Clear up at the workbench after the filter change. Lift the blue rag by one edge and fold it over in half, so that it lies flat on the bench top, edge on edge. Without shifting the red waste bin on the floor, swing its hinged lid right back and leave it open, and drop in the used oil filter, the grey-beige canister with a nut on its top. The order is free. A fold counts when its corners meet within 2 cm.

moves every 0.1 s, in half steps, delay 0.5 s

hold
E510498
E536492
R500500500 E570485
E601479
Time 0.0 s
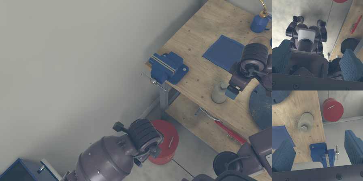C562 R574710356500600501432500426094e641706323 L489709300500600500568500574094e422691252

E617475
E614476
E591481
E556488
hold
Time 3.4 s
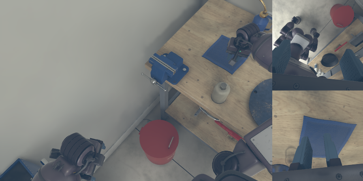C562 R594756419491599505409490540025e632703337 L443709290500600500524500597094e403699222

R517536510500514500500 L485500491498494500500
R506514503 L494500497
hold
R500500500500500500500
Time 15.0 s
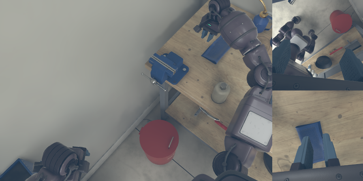C562 R558742439482597486428497569022e604724372 L434709285500600499513501599094e400701215

R418452433497506510500
R418452431497506510500e477496508
R418454431499506510500
R418456431499506510500
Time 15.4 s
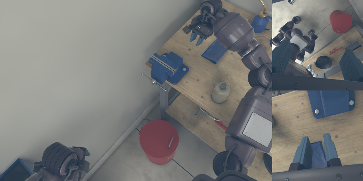C562 R542731425474595482431494572025e603723372 L434709285500600499513501599094e400701215

R418460431499508508503
R416462430499508508500
R416462428499508508500
R416462428499506508500e444492515
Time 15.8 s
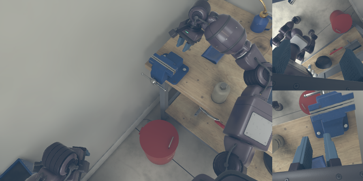C562 R525721410467593482435491575025e599723374 L434709285500600499513501599094e401701215

R416466428501506508500e436490514
R414470428501508508500e437494512
R414474426501508508500e427494512
R416474424501506508500e425490507
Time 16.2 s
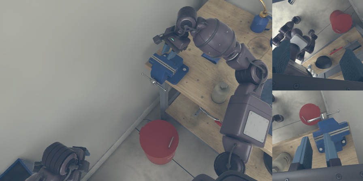C562 R508712396461591484440488579026e589723378 L433710285500600499513501599094e401701215

R416476424501506508500e425486503
R412484426499506508500e426484499
R412488428499506510503e422488497
R412492426499506510500e422488493
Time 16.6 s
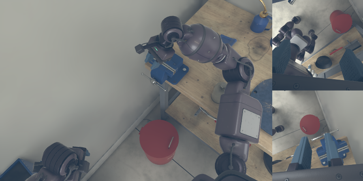C562 R491706381455589487445484582028e575722381 L433710285500600499513501599094e400701215

R414500424499506510500
R410516430499506510500
R407532438497506512500
R409540444497504512500
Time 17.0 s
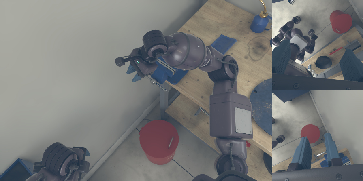C562 R471701364450586490450480584028e559719381 L433710286500600499513501599094e400701215

R412546448495504512500
R414554452495504514500
R414564456493504515500
R415570460493504515500
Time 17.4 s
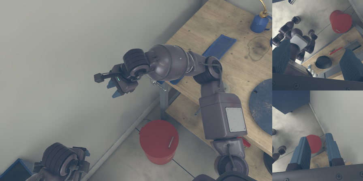C562 R455703351444582492455478586031e543718379 L434709285500600499513501599094e400701215

R419572463491504515500
R421574465488502517500e459546492
R422578469486502517500e463552491
R424580475484502519500
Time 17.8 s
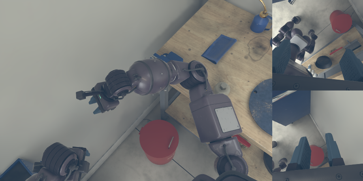C562 R437712340437577491459477588031e531724377 L434709285500600499513501599094e401701215

R426580475484502519500
R428582476482502521500
R426586477480500522500
R428588480478500522500
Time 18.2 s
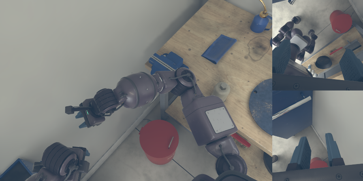C562 R420727332428569487463479591031e522734375 L434709285500600499513501599094e400701215

R431584482476500524500
R433582482472500526500
R435584484470500525500
R439582487470500525500e477584460
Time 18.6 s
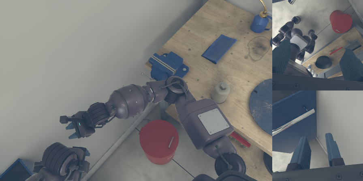C562 R402746326419554479467487593031e514749371 L434709285500600499513501599094e401701215

R447572489472500524500
R466544495482500517500
hold
hold
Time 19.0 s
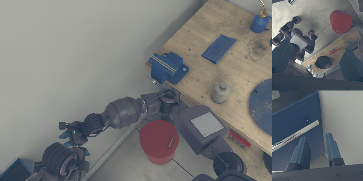C562 R390761323412538470467498594031e508768364 L434709285500600499513501599094e401701215

hold
hold
R500502500498500500500
R502502498496500502500
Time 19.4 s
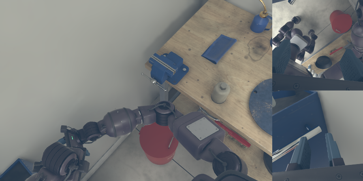C562 R380773321409521465466508594031e506778359 L433709285500600499513501599094e401701215

R505506494492498505500
R507512493487498509500
R509516493483500513500e513544489
R512518495479500514500e517556485
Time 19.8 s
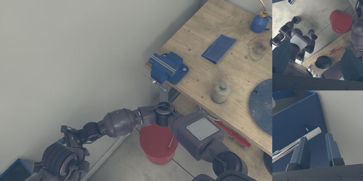C562 R380773321409521465466508594031e506778359 L433709285500600499513501599094e400701215

R514520499475502516500e522560482
R518524506470506519500e526564480
R521528514466512521500e532570477
R526534528464518521500e539576471
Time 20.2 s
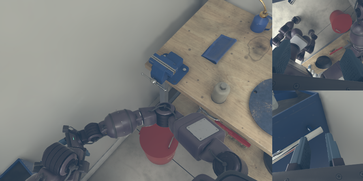C562 R382775320408514463465513593031e508783358 L434709285500600499513501599094e400701215

R531538541464524519500e543578466
R537548555462532517500
R544558566463538515500
R553574579463544511500
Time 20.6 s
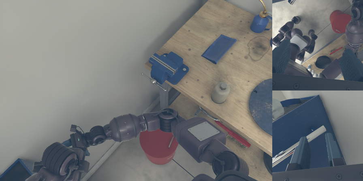C562 R385779320407496464464526590031e513796354 L434709285500600499513501599094e400701215

R561586586463550505500
R571600589464552499500e565572443
R581612587464554493500e566568440
R591624582465554487500e568560440
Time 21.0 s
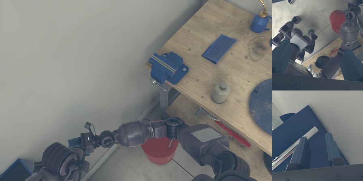C562 R391788329404477486476546585031e523812347 L434709285500600499513501599094e400701215

R598626577467554483500e565550443
R605628565470550477500e563544443
R606626553472546475500e561538445
R605620541474540474500e555532449
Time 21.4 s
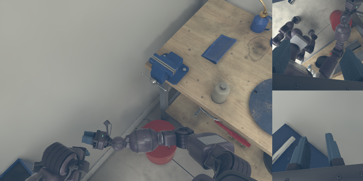C562 R406809349407478530507569572031e536826336 L434709285500600499513501599094e400701215

R600608529476536474500
R591594518478530476500
R579578513482526480500
R564562508485520483500
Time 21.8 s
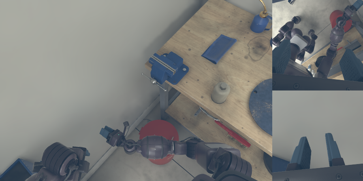C562 R424832362420498560536579551031e550836325 L434709285500600499513501599094e400701215

R548544504489514487500e518508476
R528526500493508491500
R512512499
hold
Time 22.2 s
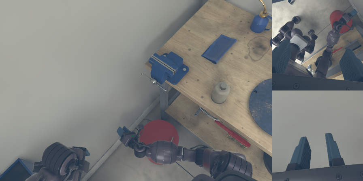C562 R444854368438521576559577526031e559840317 L434709285500600499513501599094e400701215

hold
R500500500
R502500500
R522514496495504493500
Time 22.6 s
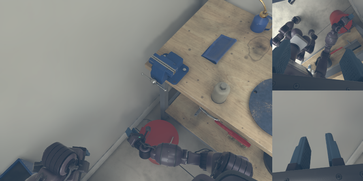C562 R452862369447531579567573516031e562841314 L434709285500600499513501599094e400701215

R549530488487510483500
R572544482482514476500
R578548481480514474500
R580552481480516472500
R580552481480516472500
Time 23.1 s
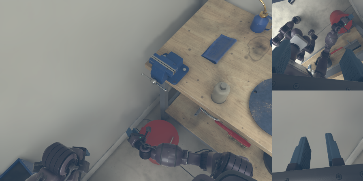C562 R453862369448532579567573515031e563841314 L434709285500600499513501599094e400701215

R580552481480516472500
R580554481480516472500 L500500500
R578554481478516472500
R578554479478516472500e525500492
